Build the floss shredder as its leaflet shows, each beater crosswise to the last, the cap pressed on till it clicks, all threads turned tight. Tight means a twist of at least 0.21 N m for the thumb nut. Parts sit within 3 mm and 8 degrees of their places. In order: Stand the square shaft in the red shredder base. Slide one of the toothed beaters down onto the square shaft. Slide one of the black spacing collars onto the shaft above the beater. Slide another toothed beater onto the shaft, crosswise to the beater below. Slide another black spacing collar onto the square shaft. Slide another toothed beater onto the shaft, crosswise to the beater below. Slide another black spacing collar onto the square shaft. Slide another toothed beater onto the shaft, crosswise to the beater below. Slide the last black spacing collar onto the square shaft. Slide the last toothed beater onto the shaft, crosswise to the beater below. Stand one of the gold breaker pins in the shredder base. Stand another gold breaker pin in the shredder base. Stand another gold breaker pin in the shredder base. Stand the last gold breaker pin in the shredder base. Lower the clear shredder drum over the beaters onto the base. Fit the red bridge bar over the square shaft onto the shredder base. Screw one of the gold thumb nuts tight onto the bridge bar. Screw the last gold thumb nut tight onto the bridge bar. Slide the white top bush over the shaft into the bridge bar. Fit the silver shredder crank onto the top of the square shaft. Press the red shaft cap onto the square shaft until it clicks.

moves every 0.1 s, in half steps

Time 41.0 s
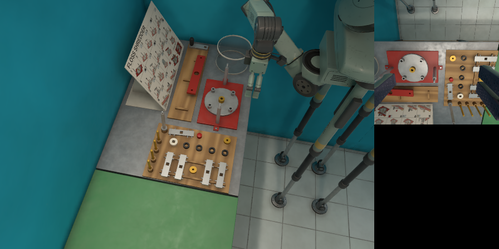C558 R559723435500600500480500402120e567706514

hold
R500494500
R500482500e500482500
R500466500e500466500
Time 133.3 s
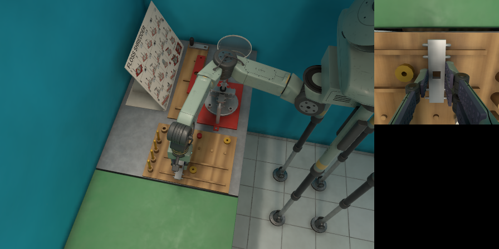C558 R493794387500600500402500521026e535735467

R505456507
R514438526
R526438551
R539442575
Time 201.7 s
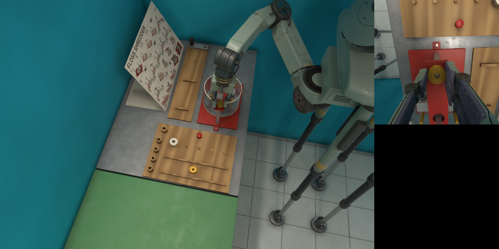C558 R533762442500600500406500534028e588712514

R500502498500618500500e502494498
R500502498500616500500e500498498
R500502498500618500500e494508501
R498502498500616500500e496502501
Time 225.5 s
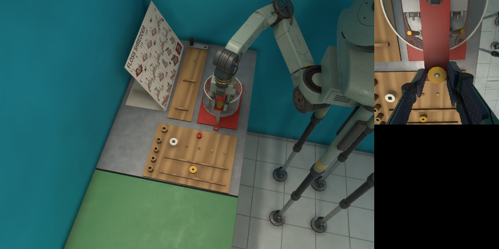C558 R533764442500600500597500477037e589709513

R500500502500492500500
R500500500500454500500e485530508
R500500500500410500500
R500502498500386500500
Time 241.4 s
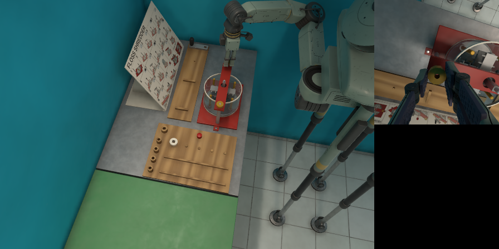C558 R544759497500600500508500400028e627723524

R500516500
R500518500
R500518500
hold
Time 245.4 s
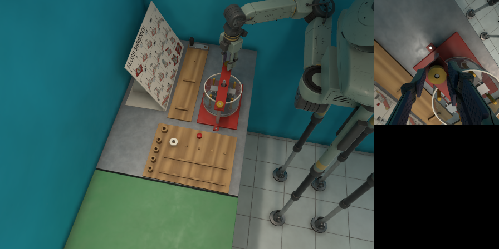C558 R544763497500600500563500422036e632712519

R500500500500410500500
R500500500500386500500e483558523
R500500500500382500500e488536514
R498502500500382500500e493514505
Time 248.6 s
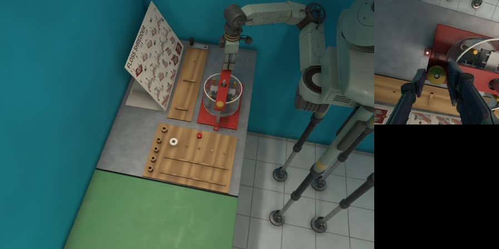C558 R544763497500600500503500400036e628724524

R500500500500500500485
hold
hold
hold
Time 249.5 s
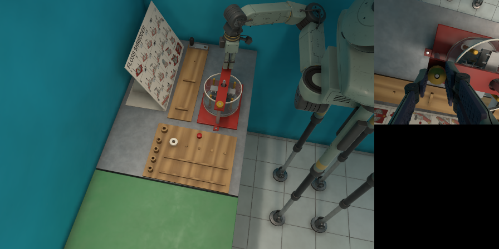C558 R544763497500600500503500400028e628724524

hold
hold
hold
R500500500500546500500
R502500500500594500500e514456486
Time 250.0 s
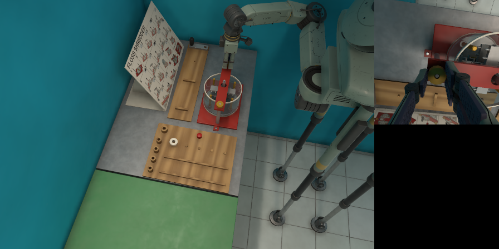C558 R544763497500600500482500402028e628723523

R502500500500618500500
R502500498500616500500
R500500498500616500500
R500500498500616500500e504474489
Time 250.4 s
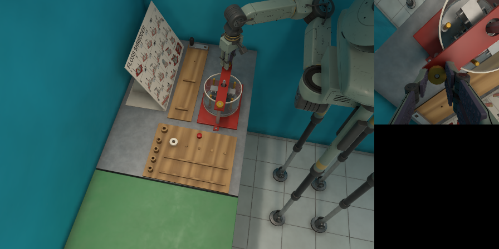C558 R545763497500600500415500447028e632713520

R500500498500618500500e500498500
R500500498500618500500e500500500
R500500498500616500500e500496498
R500500498500618500500e501490496
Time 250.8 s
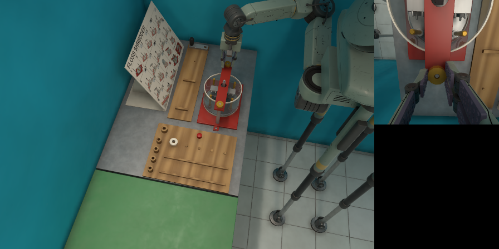C558 R545763497500600501404500527028e632712519

R500500498500618500500e498502502
R500500498500618500500e500502502
R498500498500618500500e498504502
R498500498500618500500e498504502
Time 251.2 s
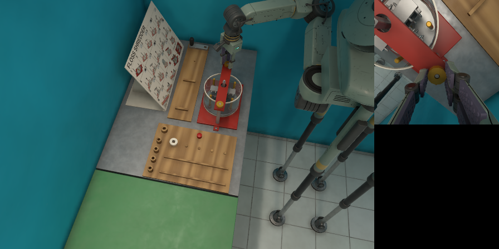C558 R545763497501600500456500590028e631711519

R498500498500618502500e500500500
R498500498500618502500e500506502
R498500500500616500500e500500500
R498500500500616500500e498504502
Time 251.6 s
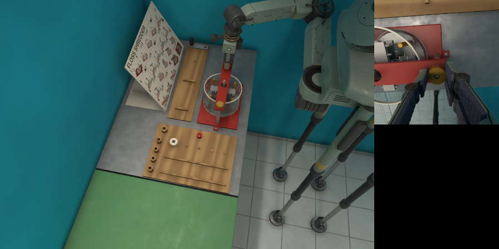C558 R544763497501600500537500593028e631712519

R498500500500620500500e502494498
R498500500500616500500e500496498
R498500500500618500500e500500500
R500500500500618500500e500500500
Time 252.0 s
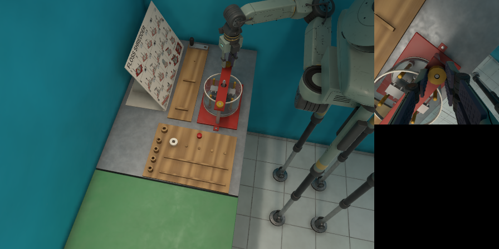C558 R544763497500600500594500535028e631712519

R500500500500618500500e500504502
R500500500500616500500e500502500
R500500500500620500500e500504502
R500500500500616500500e503490495
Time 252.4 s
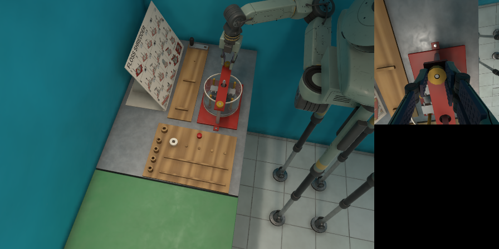C558 R544763497500600500589500454028e631712519

R500500500500596500500e500500500
R500500500500572500510e500504502
R500500500500540500508
hold
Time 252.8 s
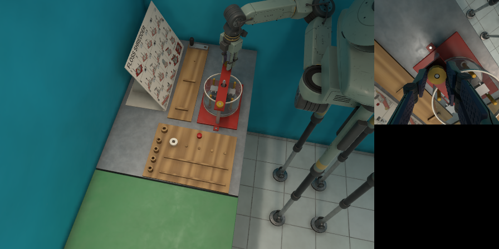C558 R544763497500600500562500421034e632712519

hold
R500500500500492500500
R500500500500454500500
R500500500500410500500
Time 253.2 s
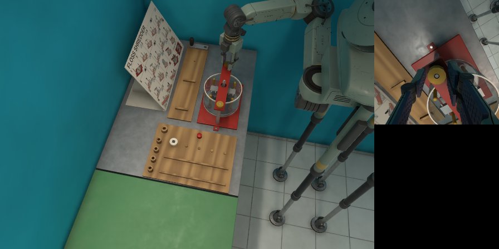C558 R544763497500600500577500436036e631713520

R498500500500388500500e483554521
R498500500500382500500e488532512
R500502500500384500500e493516505
R502500498500380500500e498500500
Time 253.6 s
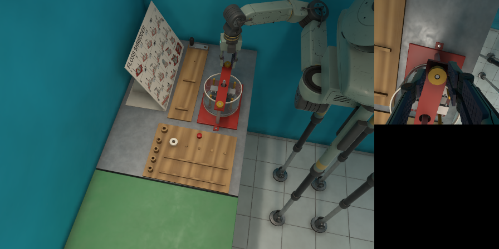C558 R544763497500600500599500514036e629720522

R500500498500382500500e496506503
R500500500500384500500e498500500
R500500500500384500500e498502500
R502500500500382500500e503488495
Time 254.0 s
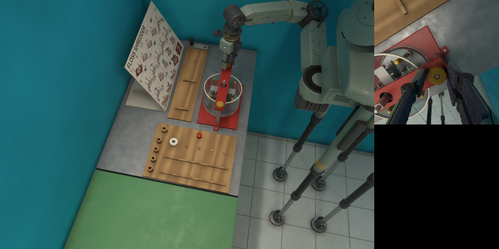C558 R544763497500600500556500583036e629721523

R500500498500382500500
R500500500500382500500e502498500
R500500500500382500500e500506502
R502500500500382500500e504494497
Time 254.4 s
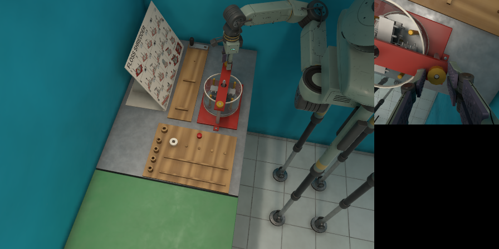C558 R544763497500600500476500597036e629720523

R502500498500382500500e502500500
R502500500500384500500e504494497
R500500500500382500500e500504502
R500500502500382500500e502500500
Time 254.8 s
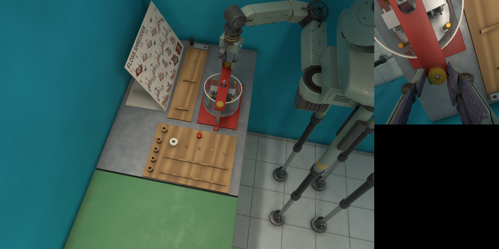C558 R545763497500600500412500548036e629720523

R500500502500384500500e500506502
R500500502500382500500e502500500
R500500500500382500500e502494498
R500500500500382500500e502498500
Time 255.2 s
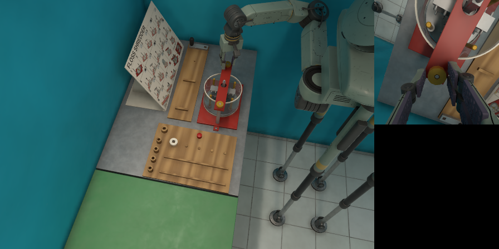C558 R545763497500600500406500467036e629720523

R500500500500380500500e500500500
R498500502500382500500e498506502
R500500502500380500500e500502500
R500500500500386500500e498502500
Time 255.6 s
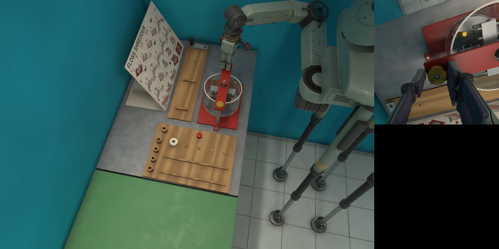C558 R545763497500600500461500408036e629721523

R500500500500408500500
R498500500500434500500
R498500500500464500500
R500500500
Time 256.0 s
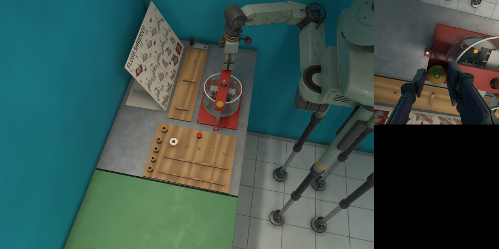C558 R544763497500600500501500400036e628724524

hold
R502500500500500500484
R500500500
hold
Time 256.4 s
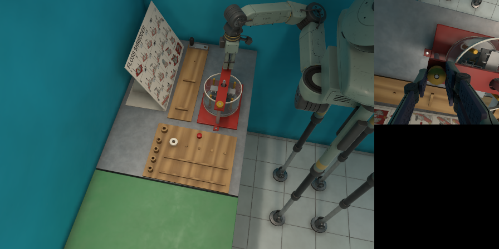C558 R545763497500600500501500400029e628724524

hold
hold
hold
hold
hold
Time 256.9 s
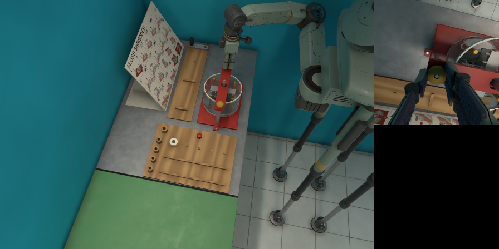C558 R544763497500600500501500400028e628724524

R500500500500546500500e505474491
R500500500500594500500
R502500500500616500500
R502500500500618500500e515448480
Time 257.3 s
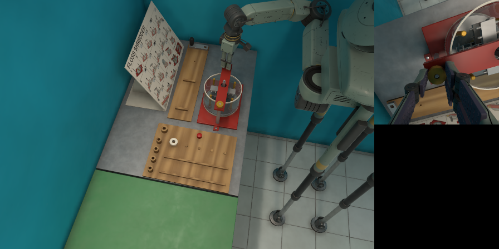C558 R545763497499600500443500418028e631717521

R502500498500616500500e508464485
R500500498500620500500e503476490
R500500498500616500500e499492496
R500500498500616500500e500494498
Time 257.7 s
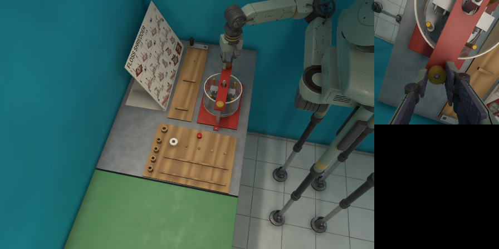C558 R545763497500600501401500488028e632712519

R500500498500618500500e498504502
R500500498500618500500e498500500
R500500498498618500500e500504502
R500500498500618500500e498504502
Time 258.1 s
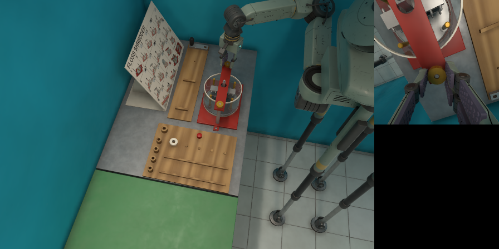C558 R545763497500600500424500566028e632712519

R500500498500620500500e498500500
R498500498500618500500e496504503
R498500498500616500500e502492498
R498500498500618500500e500498500
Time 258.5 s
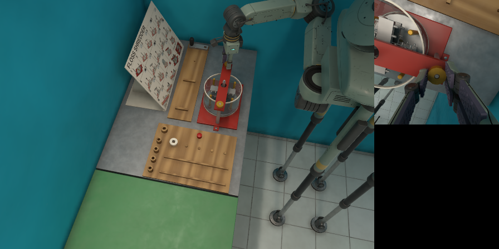C558 R544763497501600500498500600028e631712519

R498500500500618502500e502500500
R498500500500618502500e500504502
R498500500500616500500e498504502
R498500500500616500500e500500500
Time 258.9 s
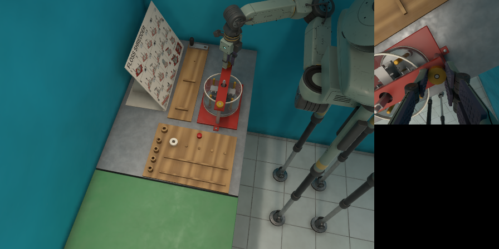C558 R544763497501600500573500569028e631712519

R498500500500618500500e500506502
R498500500500618500500e502502502
R498500500500620500500e500504502
R500500500500620500500e504492497
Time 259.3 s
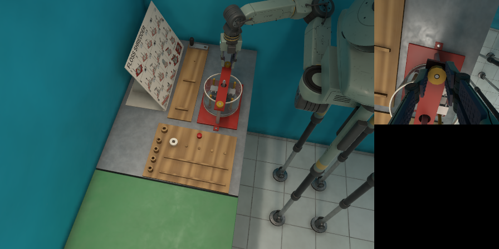C558 R544763497500600500600500492028e631712519

R500500500500618500500e504496497
R500500500500614500500e507488495
R500500500500594500500e502500500
R500500500500572500510e500504502
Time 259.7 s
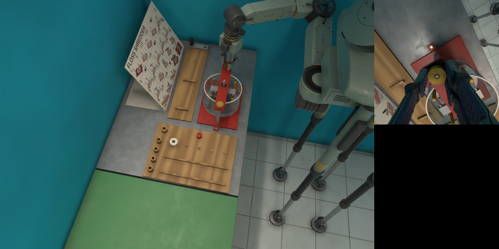C558 R544763497500600500569500427028e632711519

R500500500500538500508
hold
R500500500500502500500
R500500500500492500500
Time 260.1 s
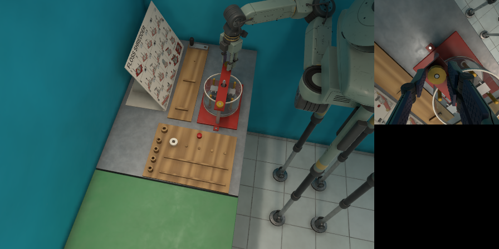C558 R544763497500600500560500420036e632711519

R500500500500454500500
R500500500500410500500
R500500500500388500500e487554522
R500500500500384500500e486546518
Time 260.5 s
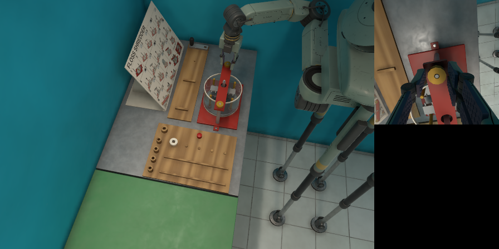C558 R544763497500600499596500471036e630718522

R500502500500384500500e493518507
R500500498500384500500e496506503
R500500498500382500500e500500500
R498500500500384500500e502492498
